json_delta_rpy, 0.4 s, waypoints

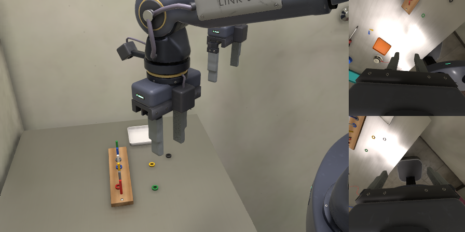R 446 21 1089, 0 0 -100, 0 -100 0, 110. L 386 350 1080, -1 0 -100, -18 -98 0, 41. Camera 106 750 1411, 48 -72 -50, -83 -56 0

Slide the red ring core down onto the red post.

{"right": {"position": {"x": -0.5, "y": -0.1, "z": 0.2}, "rotation": {"roll": 0.1, "pitch": 0.0, "yaw": 0.0}}, "left": {"position": {"x": 83.2, "y": -18.4, "z": -54.5}, "rotation": {"roll": 0.1, "pitch": -0.3, "yaw": -28.8}, "grip": 0.23}}
